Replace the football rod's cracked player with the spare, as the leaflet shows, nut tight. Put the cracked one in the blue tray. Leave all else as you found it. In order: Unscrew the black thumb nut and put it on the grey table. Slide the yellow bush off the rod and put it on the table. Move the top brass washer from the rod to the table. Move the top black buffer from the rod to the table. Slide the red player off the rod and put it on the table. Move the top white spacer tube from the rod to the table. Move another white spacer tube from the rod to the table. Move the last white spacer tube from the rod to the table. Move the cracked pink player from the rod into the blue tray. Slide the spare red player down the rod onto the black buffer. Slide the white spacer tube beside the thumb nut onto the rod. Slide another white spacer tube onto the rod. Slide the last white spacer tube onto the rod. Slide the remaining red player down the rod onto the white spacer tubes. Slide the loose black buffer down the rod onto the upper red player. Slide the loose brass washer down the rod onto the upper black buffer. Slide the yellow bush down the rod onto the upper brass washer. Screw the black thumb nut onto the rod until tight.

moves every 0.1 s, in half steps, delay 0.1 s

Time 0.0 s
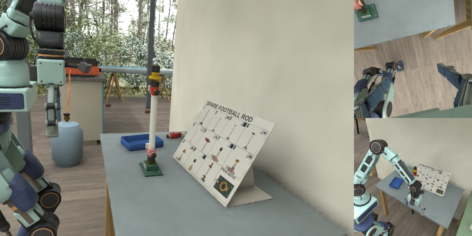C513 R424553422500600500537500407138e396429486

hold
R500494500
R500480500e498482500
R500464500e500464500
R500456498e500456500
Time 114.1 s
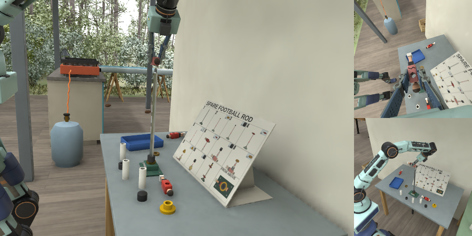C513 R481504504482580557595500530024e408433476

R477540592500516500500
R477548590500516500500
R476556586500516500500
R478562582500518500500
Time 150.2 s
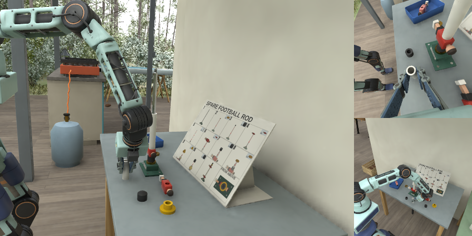C513 R463601473480580557594500534023e428480464

R500484500
R500464500
R502438502
R504414502e487434517
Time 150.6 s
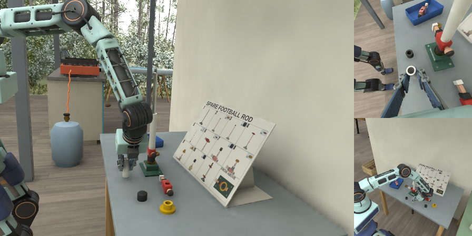C513 R463597473480580557594500534023e427476465

R508398501e483430519
R512392501e481434513
R512394493e479440508
R511394489e476444504
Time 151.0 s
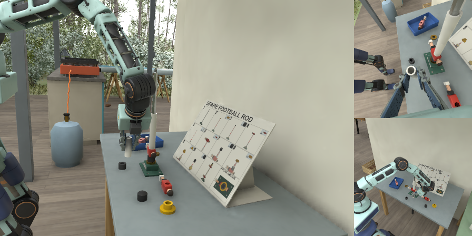C513 R465576473480580556594499534023e424461468

R511394491e476448502
R514392495e476452504
R514392501
R517394509
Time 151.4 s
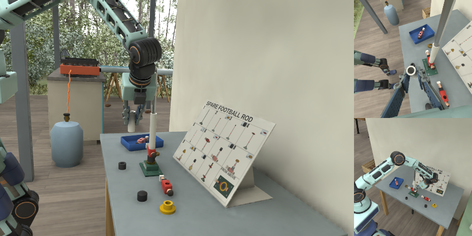C513 R467552471480580556594500534023e418448469

R519396517
R522398526
R525402534e485476517
R529406542e489484519
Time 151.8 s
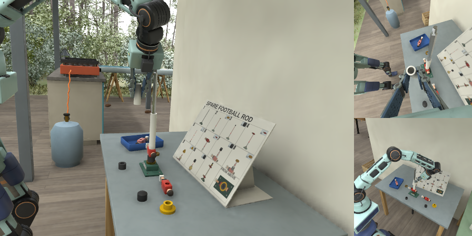C513 R471529475480580556594500534023e413439471

R532408550e493490517
R532410554
R532422556
R532432556
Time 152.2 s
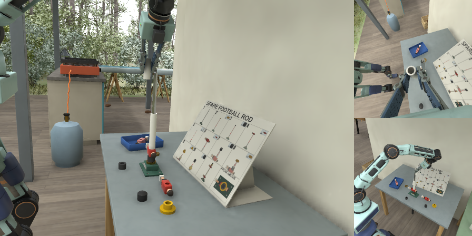C513 R478508485479580556594500534023e411436475

R523450544
R514470529
R507486514
hold
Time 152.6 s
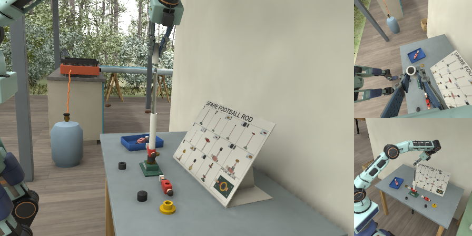C513 R483497494479580556594500534023e412438476

hold
hold
R502514500
R502526500
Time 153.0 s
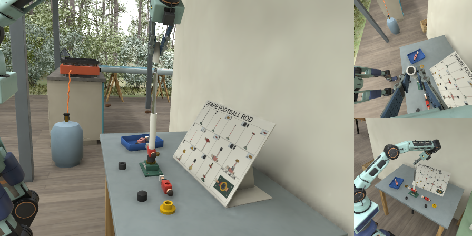C513 R483496495479580557594500534023e412438476

R500536500
R500536500
R500538500
R500540500
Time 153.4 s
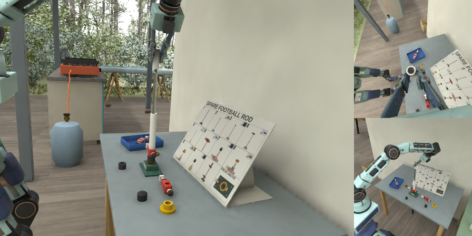C513 R483503495479580557594500534023e413439477

R500554500
R500570500e511516511
R500588500e515524513
R502602500
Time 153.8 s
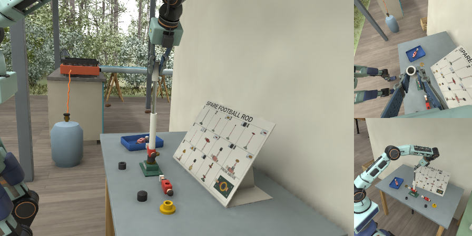C513 R483515495479580557594500534023e415442478

R502602500
R500592500
R500568500498502498500
R500544500
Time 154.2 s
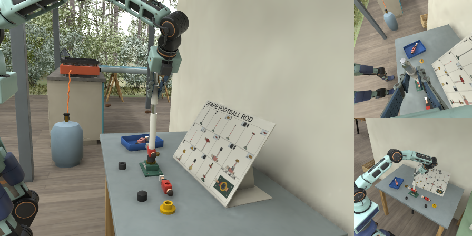C513 R483537495479579557594500534023e419450478

R500522500
R500514500
hold
hold
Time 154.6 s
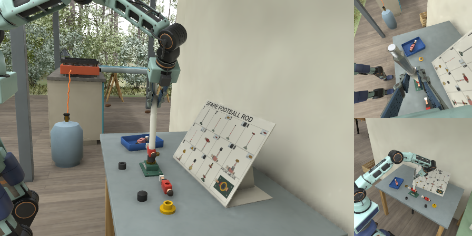C513 R484544495480580557594500533023e420452478

hold
R500502500500500500533
hold
hold
hold
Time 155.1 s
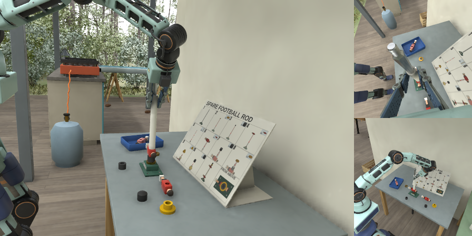C513 R484544495480580557594500533032e421452478

hold
hold
R502494496
R505484488
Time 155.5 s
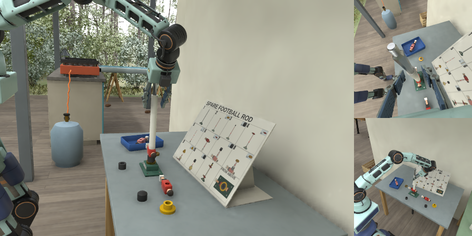C513 R484544495480580557594500533056e421452478

R506476479
R508474477
R510488475498500500500
R510520471492500499500e508518499
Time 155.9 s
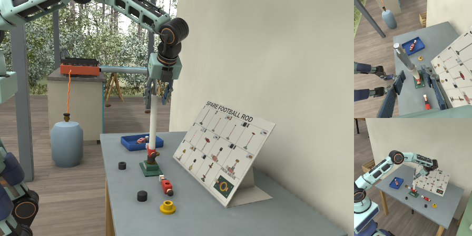C513 R485539491480580557594500533056e420452476

R513552463486500495500e515526507
R521574456479500492500
R522586450473500490500
R522590448471500490500
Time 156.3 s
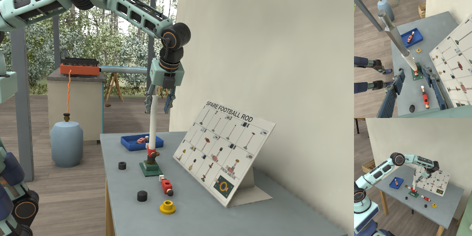C513 R488549483483586548594500534056e423457476

R524590446467500488500
R524590446467500486500
R524590450467500488500
R524590448467500488500e511546533
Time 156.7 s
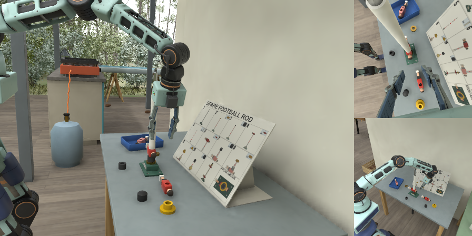C513 R494569472490596527594500534056e426465479

R524588450469500488500e511552533
R523584454473502490500
R519568462479502492500
R512548473487500493500
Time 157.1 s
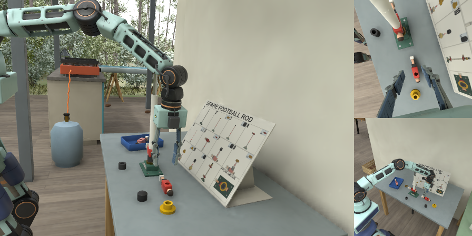C513 R499588461497600506594501534056e428477484

R507524487
R502510494498500498500
hold
hold
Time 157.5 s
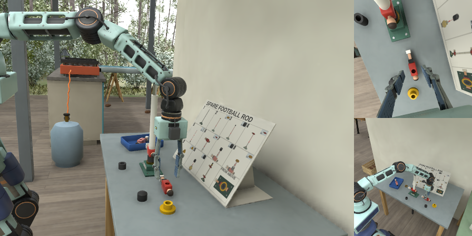C513 R500595457500600501594500534056e429482484

hold
R500508500
R500520500
R500536500
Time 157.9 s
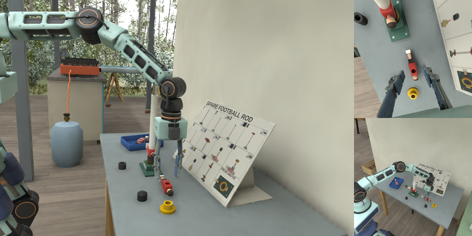C513 R500595457500600500594500534056e429482484

R500546500
R500540500
R500526500500500500460
R500514500500500500460
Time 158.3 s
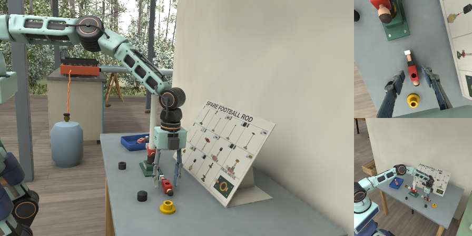C513 R500604457500600500594500534056e430489482

R500508500500500500460
R502502500500500498468
R500500500
hold
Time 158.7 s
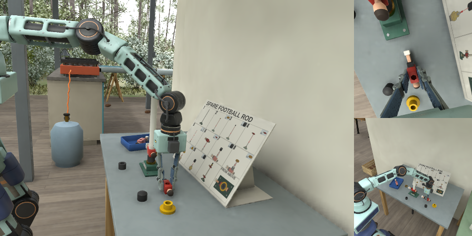C513 R500606457500600500594500534024e430490482

hold
hold
hold
R500486500
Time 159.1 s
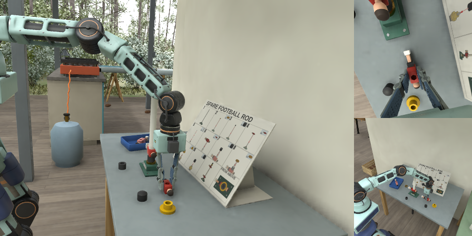C513 R500606457500600500594500534024e430490482

R500468500
R498438502
R494414506e494434523
R487402513e486424533
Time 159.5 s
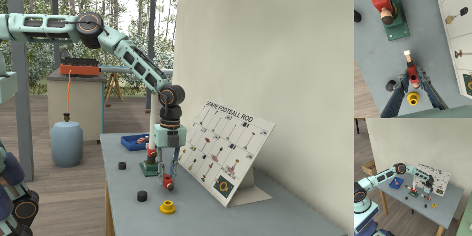C513 R500599457501600500594499534024e429483484

R479400516
R473398518
R471396518
R469400516
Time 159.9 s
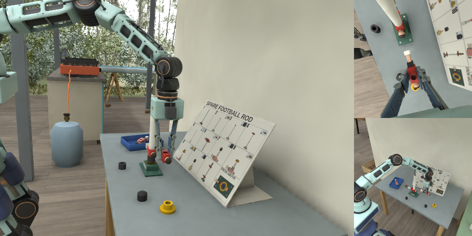C513 R496577461501600500594499534024e424464490

R467400518e462428527
R465400521
R466398523
R465400521
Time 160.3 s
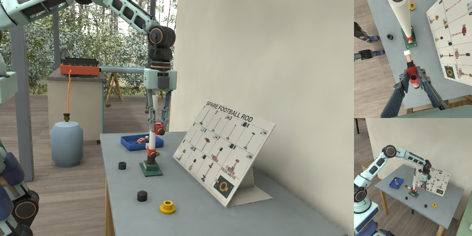C513 R489555465501600500594499534024e415446496

R468400524
R468402528e451448520
R470402532e453456520
R477404540e455460515
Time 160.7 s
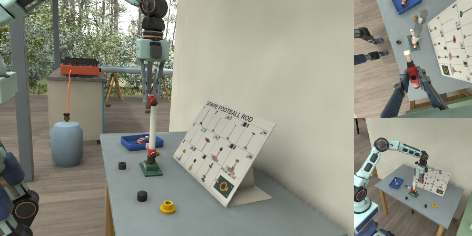C513 R482533470501600500594499534024e404432499

R481406546
R492412559
R501420570
R514440575
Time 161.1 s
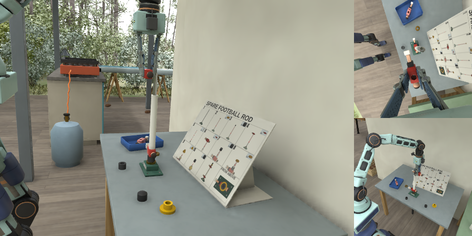C513 R478512481501600500594499534024e394424502

R524456576
R523478560
R517492537
R509498517
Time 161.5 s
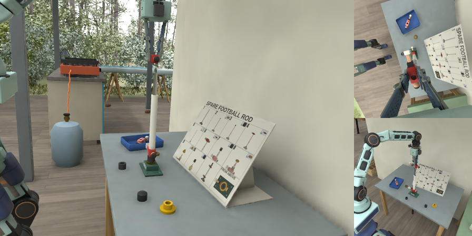C513 R481502496500600499594500534024e394425506

hold
hold
hold
R500512498500502500500e503506508
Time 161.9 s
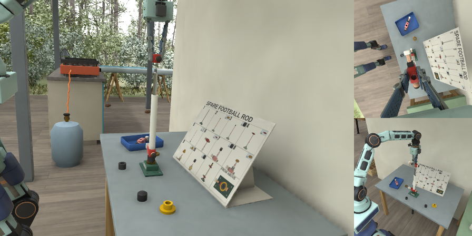C513 R482502498500600500594500534024e395426506

R500526498e505508512
R500536500
R500538502
R500534500
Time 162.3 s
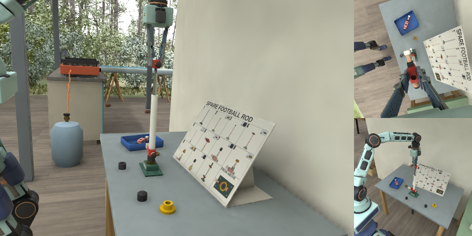C513 R482508498500600500594500533024e395428508

R500526500
R498516500
R500504500
hold
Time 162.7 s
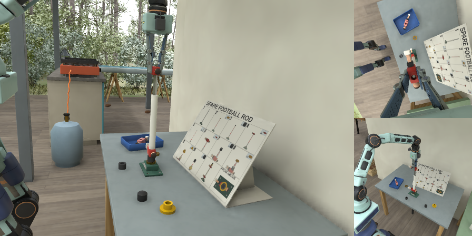C513 R482513498500600500594500533024e396428509

hold
R500516500
R500534500
R500558500
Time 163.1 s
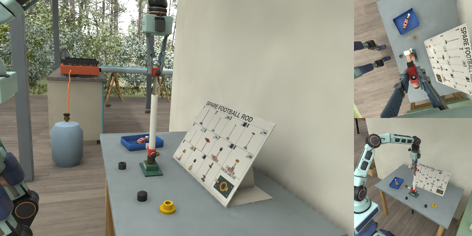C513 R482515498500600500594500533024e396429509

R500574500
R502566500e515520513
R500542500e509516511
R500524502
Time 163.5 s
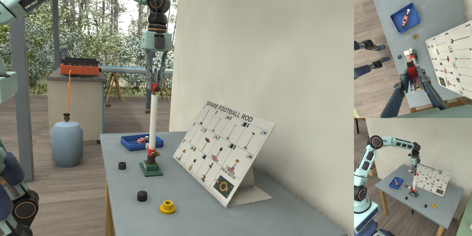C513 R482529498500600500594500533024e399432511

R500512500
R500506500
hold
hold
R500502500500500500532
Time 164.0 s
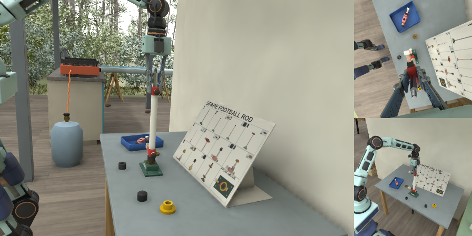C513 R482531498500600500594500533024e400434511

hold
hold
hold
hold
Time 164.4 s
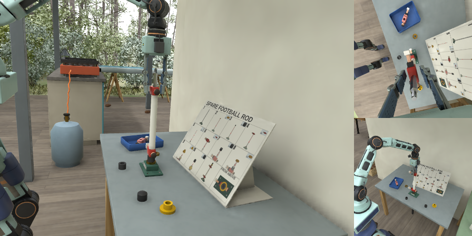C513 R482531498500600500594500533053e400434511

hold
R500492500
R500478500
R498458502500504500500
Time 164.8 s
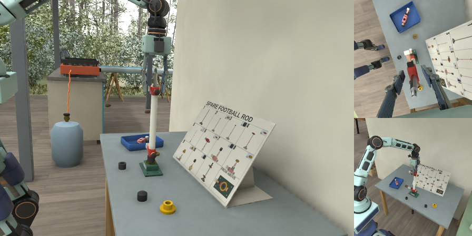C513 R482530498500600500594500533056e400433511

R495436508500508500500
R482428525500518500500
R462438549500528500500
R447462566500534502500e444472534
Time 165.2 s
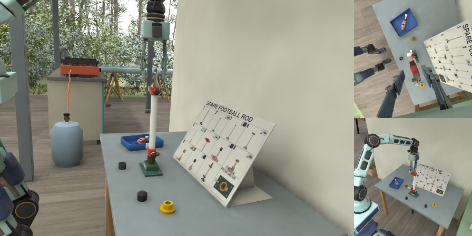C513 R480517502501600500597499523056e395429511

R441486569500536502500e445478540
R440510561498536502500e449484536
R444530550498536502500e454490531
R449546538500538500500e464498529
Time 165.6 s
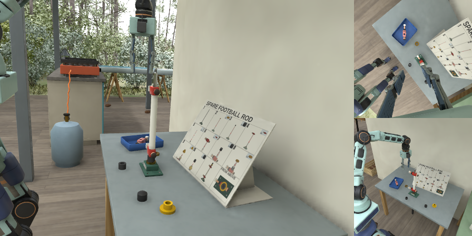C513 R466515516500600499600500496056e383423518

R454558528500538500500
R461564515500536502500
R468568506500536502500
R476570498500536500500
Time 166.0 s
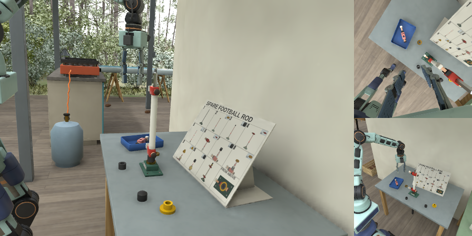C513 R457528521500600499594500467056e376424524

R479570494500536500500
R483570489500536500500e512528527
R485572483500536500500e516532527
R489570481500536500500
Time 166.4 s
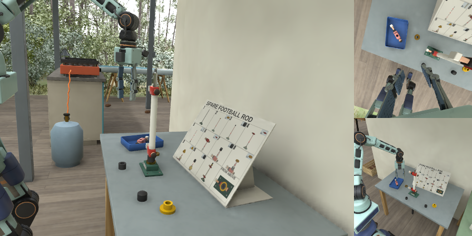C513 R452544519500600499582500442056e378428530

R492570477500538500500
R494572474500536500500
R496572470500536500500
R500572468500536498500e537542509
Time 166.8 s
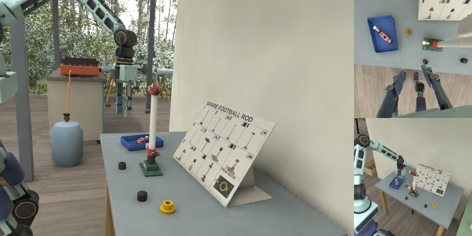C513 R451560514499600499562500422056e384436533

R501574466500538498500e539546507
R503578462502538498500e546548501
R509578457502536498500
R513580453500534498500
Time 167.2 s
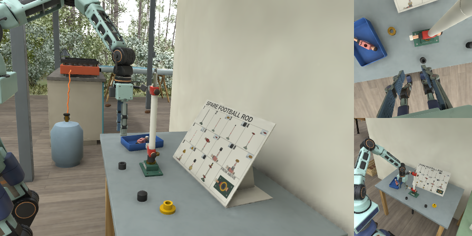C513 R451577506500600500537500407056e393446534

R515578453500532498500
R513566457500528500500
R512544469500518500500e529538488
R507524483500510498500e514522495
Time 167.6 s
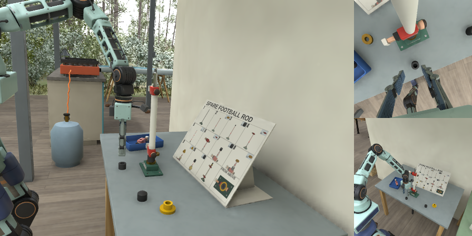C513 R454593496499600500515500401056e404457530

hold
R500500498
R500500500
hold
R500504500
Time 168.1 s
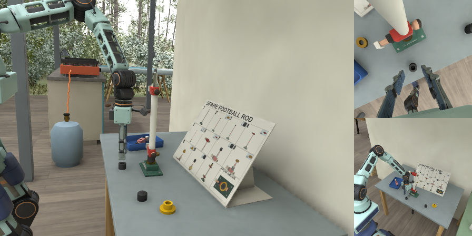C513 R455595495500600500513500401056e406460530

R500514500
R500528500
R500542500
R500542500
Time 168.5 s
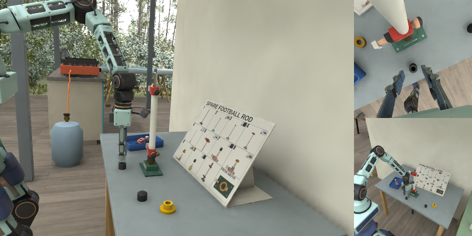C513 R455598495500600500513500401056e407462529

R500532500
R500520500500500500462
R500510500
R500504500
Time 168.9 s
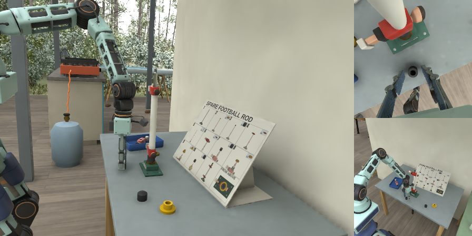C513 R455605495500600500513500401055e410468528

hold
hold
hold
hold
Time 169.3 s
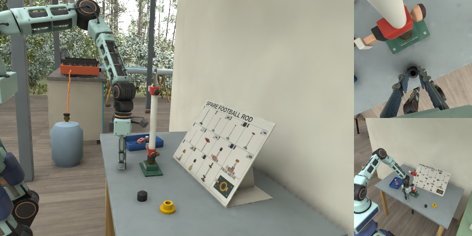C513 R455606495500600500513500401028e410468528

hold
R500484502e494496506
R502466502
R504438500
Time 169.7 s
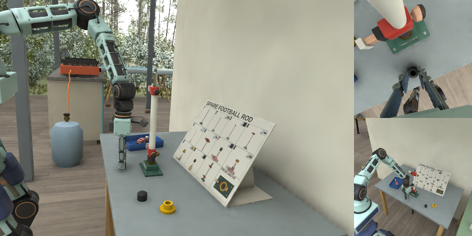C513 R455605495500600500513500401028e410467529

R504414498
R500400504e461438511
R496396506e455438511
R491392509e448434508
